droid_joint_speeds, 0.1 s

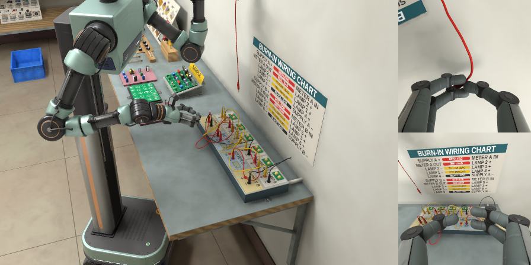R joints -33 21 139 48 -38 59, 419 -147 324, 78 54 -32, 57 -82 0, 19, tips 0 -19 130, 12 17 131, -12 17 131. L joints 46 -1 135 -39 -109 -121, 524 374 657, 74 59 -32, -41 78 47, 0, tips 0 7 130, 12 -6 131, -12 1 129. Torso joints 870. Base. Camera 678 -1438 1197, -15 79 -59, 98 19 0

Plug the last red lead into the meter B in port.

[0.00, 0.00, 0.00, 0.00, 0.00, 0.00, 0.85, 0.000, 0.000, 0.000, 0.000, 0.000, 0.000, 0.000, 0.000, 0.000, 0.00, 0.00, 0.00, 0.00, 0.00, 0.00, 1.00, 0.000, 0.000, 0.000, 0.000, 0.000, 0.000, 0.000, 0.000, 0.000, 0.000, 0.000, 0.000, 0.00]
